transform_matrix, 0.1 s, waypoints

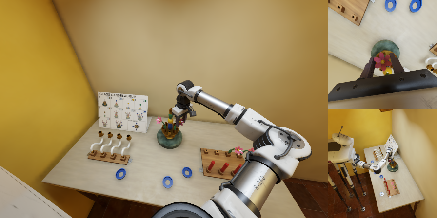R 715 111 1022, 0 0 -100, -86 51 0, 42. Base. Camera 250 32 1483, 73 29 -62, 37 -93 0
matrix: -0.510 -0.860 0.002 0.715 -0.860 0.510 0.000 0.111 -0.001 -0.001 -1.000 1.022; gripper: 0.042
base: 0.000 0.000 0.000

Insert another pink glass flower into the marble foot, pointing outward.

matrix: -0.516 -0.856 -0.002 0.714 -0.856 0.516 -0.002 0.111 0.003 0.001 -1.000 1.022; gripper: 0.054
